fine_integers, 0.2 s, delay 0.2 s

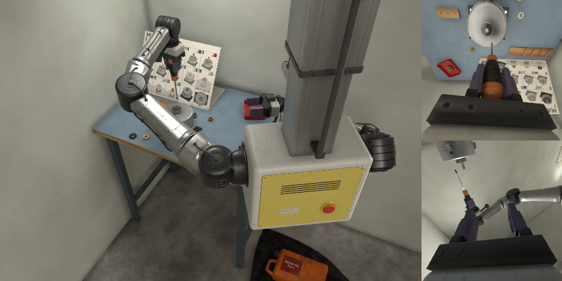R 452 60 1008, -2 100 0, -100 -2 0, 56. L 607 354 1122, 1 0 -100, 64 77 1, 29. Base. Camera -666 279 1922, 72 -3 -69, -9 -100 -4
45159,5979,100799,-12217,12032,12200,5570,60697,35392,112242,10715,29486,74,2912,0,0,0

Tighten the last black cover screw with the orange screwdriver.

45183,5991,100785,-12226,12030,12195,5570,59038,32723,112282,-2969,31280,7,2312,18,-9,-1
